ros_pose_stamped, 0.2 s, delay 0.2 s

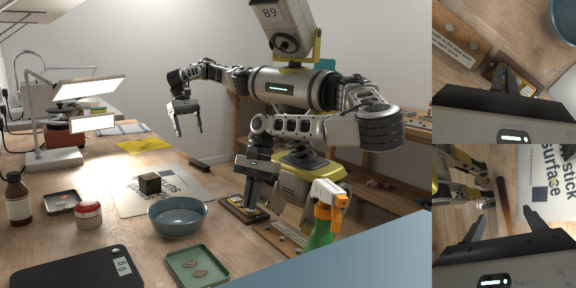R 265 -286 1006, 2 41 -91, 100 -4 0, 80. L 373 152 919, 32 10 -94, 28 -96 -1, 7. Base. Camera 944 734 1324, -59 -75 -29, -79 62 0
right_pose: {position: {x: 0.2651, y: -0.2859, z: 1.0056}, orientation: {x: -0.706, y: -0.676, z: -0.150, w: 0.144}}
right_gripper: {position: 0.0797}
left_pose: {position: {x: 0.3730, y: 0.1523, z: 0.9195}, orientation: {x: -0.975, y: -0.141, z: -0.169, w: 0.028}}
left_gripper: {position: 0.0070}
base: {forward: 0.0000, left: 0.0000, turn_left: 0.000}

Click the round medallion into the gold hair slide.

right_pose: {position: {x: 0.2648, y: -0.2862, z: 1.0064}, orientation: {x: -0.706, y: -0.677, z: -0.150, w: 0.145}}
left_pose: {position: {x: 0.3877, y: 0.1918, z: 0.9816}, orientation: {x: -0.976, y: -0.132, z: -0.170, w: 0.022}}
left_gripper: {position: 0.0675}
base: {forward: -0.0002, left: 0.0001, turn_left: 0.000}
